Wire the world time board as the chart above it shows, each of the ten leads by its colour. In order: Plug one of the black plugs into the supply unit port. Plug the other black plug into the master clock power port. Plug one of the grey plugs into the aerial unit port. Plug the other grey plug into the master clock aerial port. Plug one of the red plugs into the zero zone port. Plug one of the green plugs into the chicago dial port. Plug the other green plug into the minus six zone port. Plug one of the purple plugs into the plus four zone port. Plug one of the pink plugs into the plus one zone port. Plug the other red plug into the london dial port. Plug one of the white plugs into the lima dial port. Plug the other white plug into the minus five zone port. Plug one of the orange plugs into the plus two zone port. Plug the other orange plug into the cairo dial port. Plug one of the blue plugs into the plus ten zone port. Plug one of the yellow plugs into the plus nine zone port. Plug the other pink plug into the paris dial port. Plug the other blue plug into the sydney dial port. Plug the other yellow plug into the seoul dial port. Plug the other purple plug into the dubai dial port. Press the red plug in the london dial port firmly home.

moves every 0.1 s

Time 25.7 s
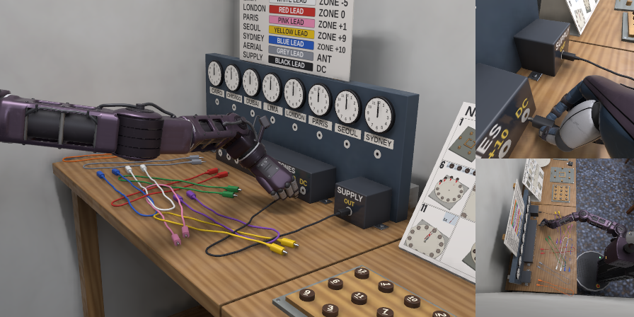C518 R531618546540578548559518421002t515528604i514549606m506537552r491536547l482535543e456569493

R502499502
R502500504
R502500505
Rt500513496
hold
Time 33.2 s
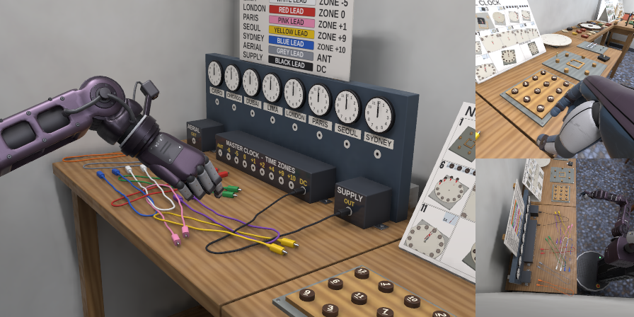C518 R488579450537582544577500436016t513519604i512560605m506536562r492534555l482532550e397562412

R501500502
hold
hold
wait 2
B500500503
B501500510
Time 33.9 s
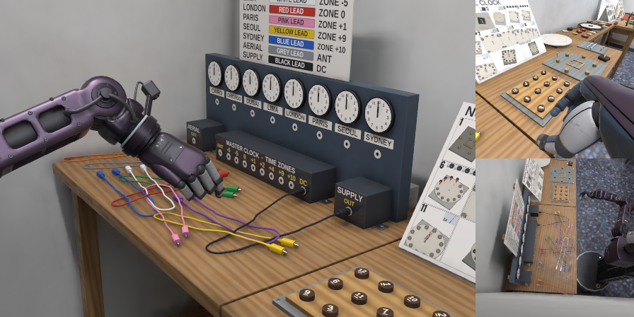C518 R489579450537582544577500436016t513519604i512560605m506536562r492534555l482532550e398562412

B501499517
B501499524
B501499531
B502499537
B502499543
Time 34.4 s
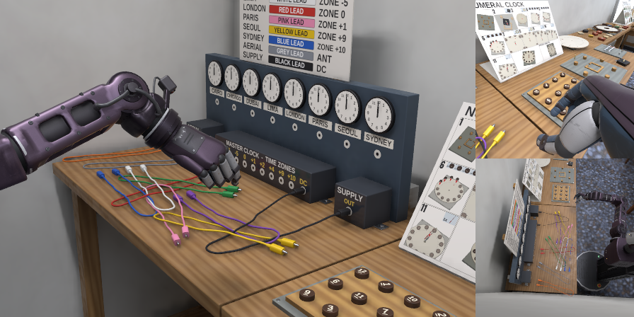C518 R494579462533582547582500443016t513519604i512560605m506536562r492534555l482532550e409562418

B503499550
B503498555
B503498560
B503498564
B504498570
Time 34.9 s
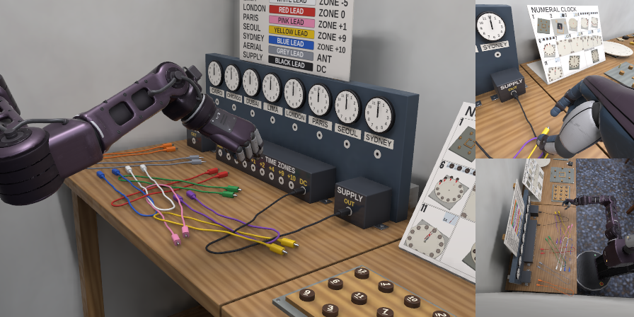C518 R504579494523582553592500461016t513519604i512560605m506536562r492534555l482532550e430562434

B504498573
B504498576
B504498579
B504497580
B504497583
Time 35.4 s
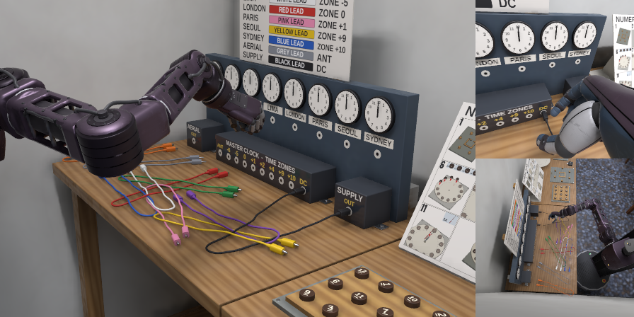C518 R506579540507582557599500489016t513519604i512560605m506536562r492534555l482532550e453562462

B504498584
B505498584
B505497583
B504497582
B504498580
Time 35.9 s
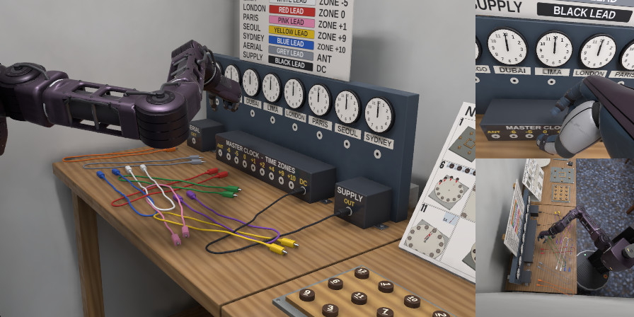C518 R494579590488582556598500521016t513519604i512560605m506536562r492534555l482532550e468562498

B504498578
B504498576
B504498572
B504498570
B503498565
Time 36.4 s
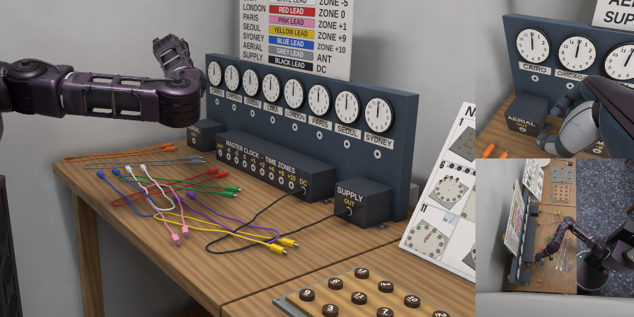C518 R466579632471582550587500550016t513519604i512560605m506536562r492534555l482532550e470562533

B503498560
B503498555
B502498550
B502499544
B502499537
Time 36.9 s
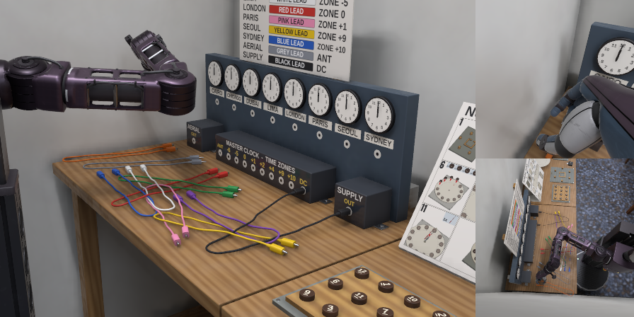C518 R442579654462582543575500566016t513519604i512560605m506536562r492534555l482532550e466562558

B502499530
B501499524
B501500517
B500500510
hold
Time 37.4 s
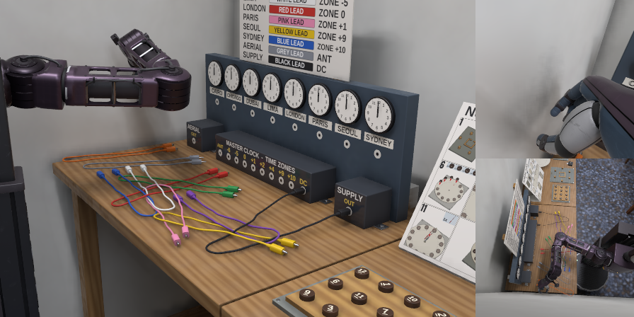C518 R431579661458582540569500572016t513519604i512560605m506536562r492534555l482532550e463562568

hold
hold
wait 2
R499500500
R500502499499499498500
R502505497497498496500
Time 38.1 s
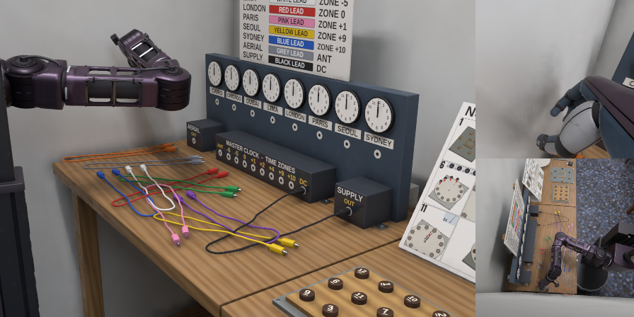C518 R431579661458582540569500573016t513519604i512560605m506536562r492534555l482532550e463562568

R504508495496496494500
R507511493494494492500e501494496
R509515490492492489500e501492495
R511517488490490487500e501493495
R513518486489488486500e502492492
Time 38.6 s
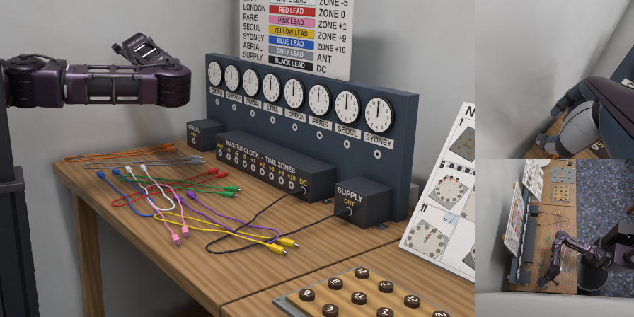C518 R436586656469592525559498580016t513519604i512560605m506536562r492534555l482532550e464560565

R516520483487486484500e502490492
R517520480486484483500e502488493
R519519478484482482500
R522518476482480481500
R523516475481477481500e499478495
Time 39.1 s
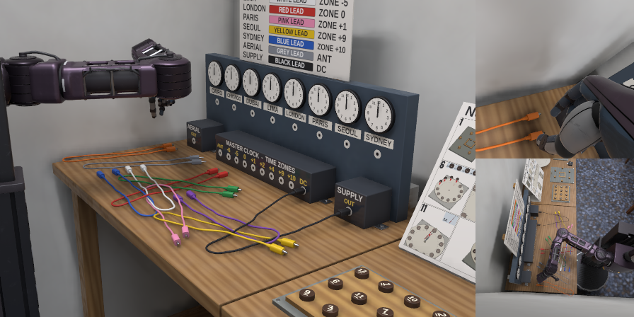C518 R447596645496600494534507594016t513519604i512560605m506536562r492534555l482532550e464555561

R524513473479475481500e498470497
R525510472478473481500e497472499
R525507473476470482500e496474502
R525503474475468483500e495473504
R524499476474467484500e493472508
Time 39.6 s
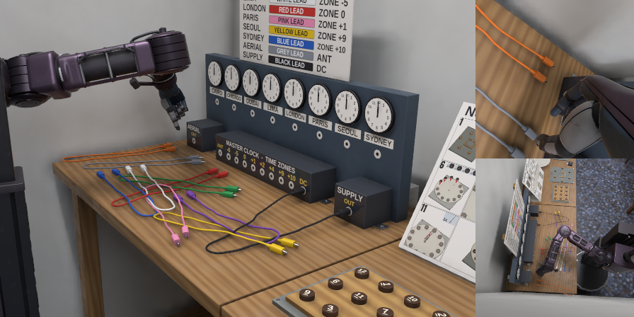C518 R462601630539585465493540591016t513519604i512560605m506536562r492534555l482532550e463540561

R523496479473465486500e492473510
R520494482471464488500e490473514
R518492486471463491500e489475517
R515491490470462493500e487475520
R512490495470462495500e485476523
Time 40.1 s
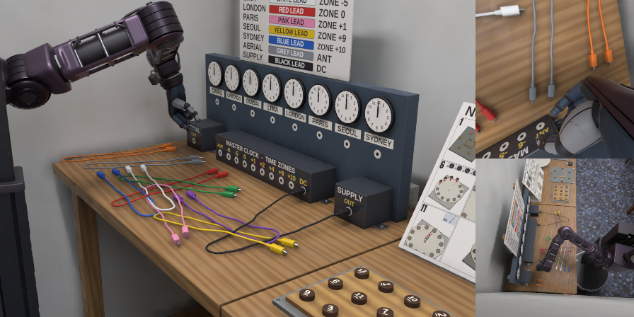C518 R473597622573559466461577550016t513519604i512560605m506536562r492534555l482532550e457526567

R508491499469462497500e484479527
R505493503469463499500e483483528
R502497505469464501500e483487530
R498500507470465503500e482491530
R495503509471466505500e482494531
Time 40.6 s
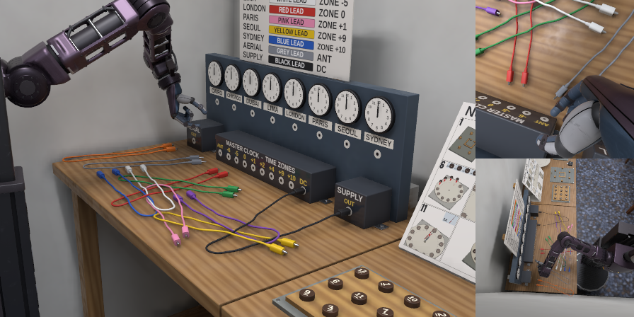C518 R477594624589545497456583467016t513519604i512560605m506536562r492534555l482532550e448518582

R492506510471467507500e482497531
R490509510471469509500e482501531
R489512509472472509500e483504529
R488515507474474510500e484507528
R487516506476476510500e485508525
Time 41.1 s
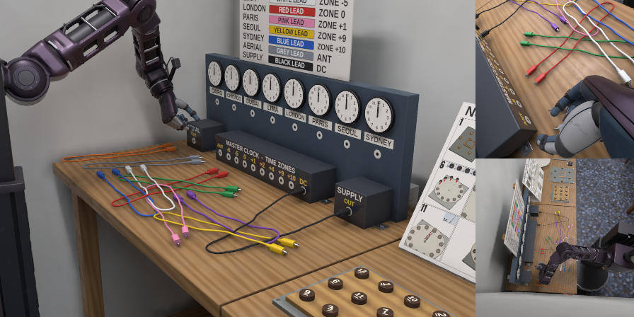C518 R472600629577562515479547414016t513519604i512560605m506536562r492534555l482532550e439518597

R486517504478479511500e487509522
R487516503479481510500e488510520
R488516501482483510500e490510517
R489515500484486509500e491510515
R490513499487489508500e493509512
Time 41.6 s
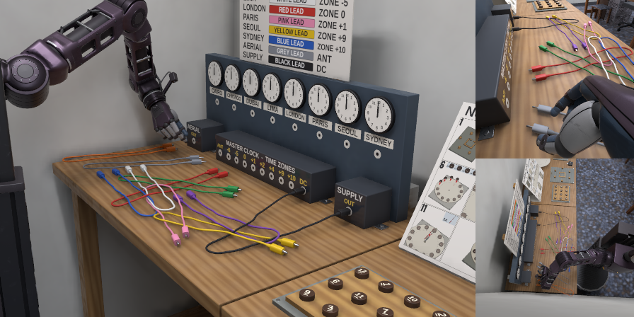C518 R465609631560579513505512401016t513519604i512560605m506536562r492534555l482532550e432523607

R492510499490491506500e494508510
R493508499492493505500e495506507
R495505499495496504500
R498502499497498502500
hold
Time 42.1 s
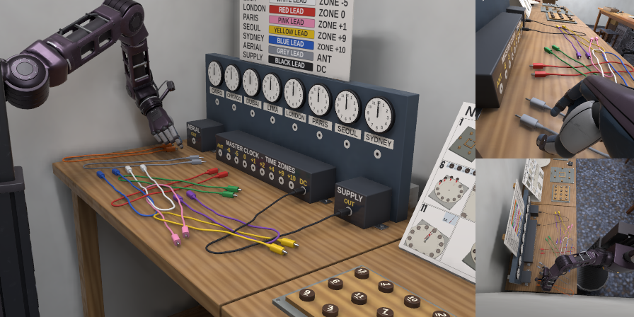C518 R462613631552585508515500401016t513519604i512560605m506536562r492534555l482532550e430525610

R499500499
hold
hold
R509504497501501500500t500502500i500497500e500503502
R518509494501503500500t500506499i501494499e500507504
R519512494500504500500t500502500i500497500e503512504
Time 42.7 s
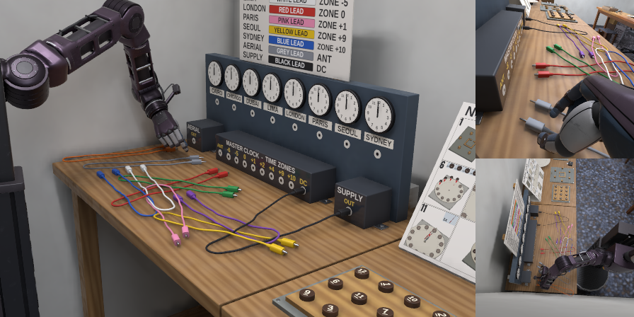C518 R467616629552585507513500401011t513522604i513556605m506536562r492534555l482532550e430527611

R514514495500503500500t500508498i501492498r500500499
R508514497t500498500i500501500r500499500
R503513498t500507499i501493498m500500499r500500499
R499508499t499496501i499504501m500500501r500500501
Rt500497501
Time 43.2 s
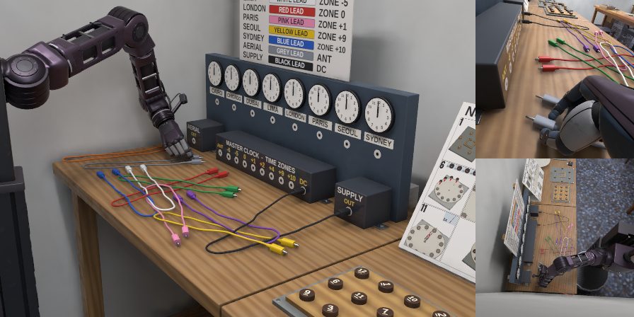C518 R470622628553585506511500401007t513525604i513554604m506536562r492534555l482532550e432532612

hold
hold
R500499500t500505500i500496500
R501499500
R501500500t500505500i501496500
Rt500504500i501496500
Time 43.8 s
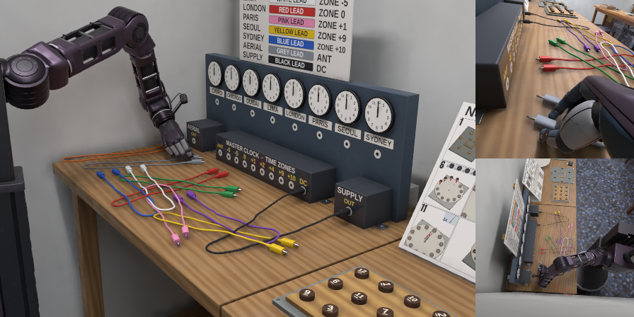C518 R470622629553585506511500401005t513527604i513553605m506536563r492534556l482532550e432533612

Rt500503500i501496500
Rt500503500i500496500
Rt500502499i500498499
R500500499t501507498i501493498m500500498r500500498l500501499
Rt501512496i502488496m500500497l501500498
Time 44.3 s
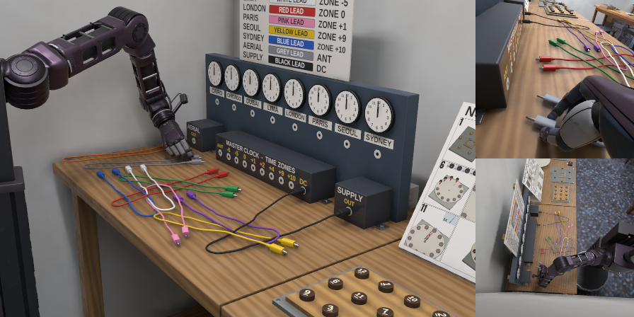C518 R470622629552585506511500401003t513528604i513551605m506536563r492534555l482533550e432533612

Rt500508497i501492497r500500497
Rt500505499i500496499m500500497l501500498
Rm500500497r500500498l500500498
Rr500500498l500500498
Ri501495498m500500497r500500498l500501498
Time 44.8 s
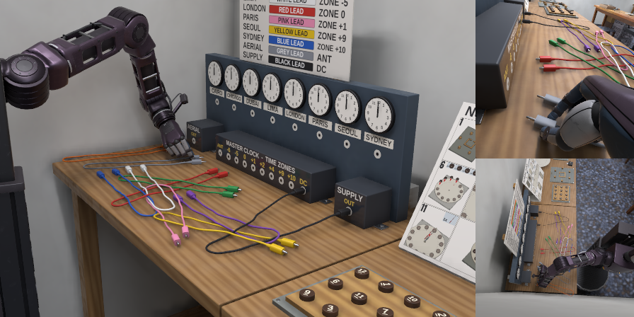C518 R470622629553585506511500401002t513529604i513550605m506537558r492534552l482533546e432533612

R500500499
hold
Rr500501499
R500492498t500506498i501494498m500501499l500501499
R502479496502498500500t500508497i501492497m500501498r500501498e500481491
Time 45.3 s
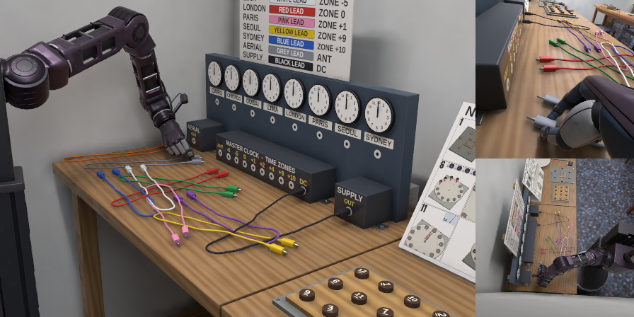C518 R470621628552585506511500401002t513529604i513550605m506537556r492535550l482534545e433532612

R499467498505494500500t500507498i501493498l500501499e497467485
R491461503508489501500t500508498i501493498r500501498l500500499e496460479
R478467508510486502500l500500499e500464476
R463481514511484503500m500500499e499474481
R455496519512484504500t501507498e503490489
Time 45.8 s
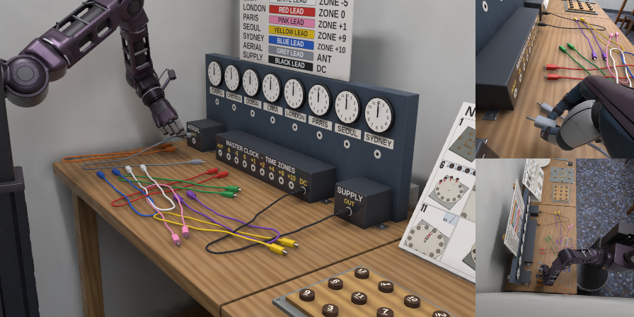C518 R462606632546584528530515406002t512529604i513550605m506538554r492536548l482535543e432515602

R456508523511484505500t501509497i501490497e503501498
R474517523510485506500t502511496i502489496
R501525520510485506500t501513495i502487495
R519526517508488505500t502515494i503485494r499501499
R524519514505493503500t502516494i503484494
